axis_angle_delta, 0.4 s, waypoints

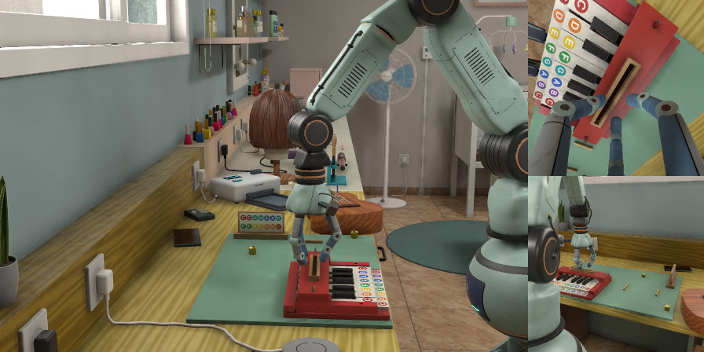R 392 137 91, -1 1 -100, 100 -2 -1, 35, tips 0 -25 147, 22 13 147, -22 13 147. Base. Camera 371 1483 521, 8 -98 -20, -100 -8 -1

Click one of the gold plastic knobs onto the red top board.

position: 7.6 -13.7 1.2; rotation: -0.69 -0.29 0.66 0.7; gripper: 2.7; thumb: 0.0 0.3 0.0; index: -0.3 -0.2 0.0; middle: 0.3 -0.2 0.0
base: 0.0 0.0 0.0
